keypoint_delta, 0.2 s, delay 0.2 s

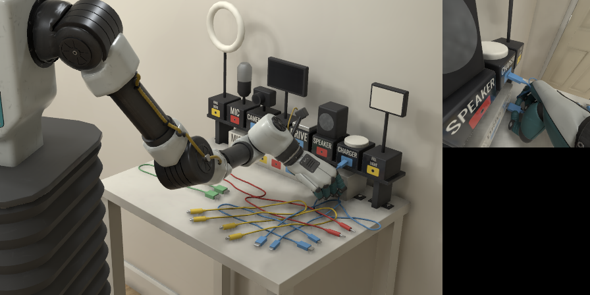R 270 791 1502, 36 88 31, 72 -6 -69, 4, tips 18 33 107, 18 59 109, 6 45 62, -10 43 56, -22 42 51. Base. Camera 809, 0 41 91, 100 -1 0

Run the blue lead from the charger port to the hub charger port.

R506499507504498498497499504t504527482i506474480m500499501r499500501l501499500 B500500500
